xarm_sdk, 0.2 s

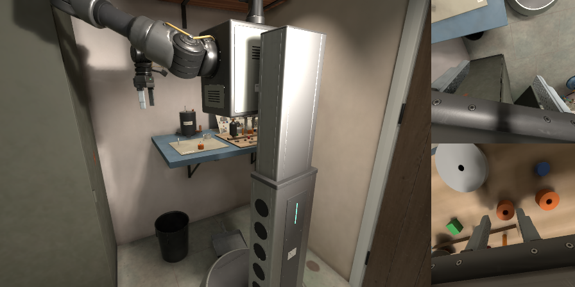R 506 -411 61, 0 0 -100, -22 -98 0, 45. L 400 299 277, 0 0 -100, -83 55 0, 110. Base. Camera -523 544 356, 80 -52 -28, -55 -83 -3
right.set_servo_cartesian([506.3, -411.4, 61.0, -179.8, 0.1, -12.8])
right.set_gripper_position(347)
left.set_servo_cartesian([399.8, 298.7, 276.9, -179.8, 0.0, -123.5])
left.set_gripper_position(850)
base.move(0.0, 0.0, 0.0)

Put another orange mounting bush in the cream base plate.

right.set_servo_cartesian([505.0, -415.4, 60.7, -180.0, 0.0, -12.9])
left.set_servo_cartesian([400.0, 299.5, 276.4, -179.8, 0.0, -123.5])
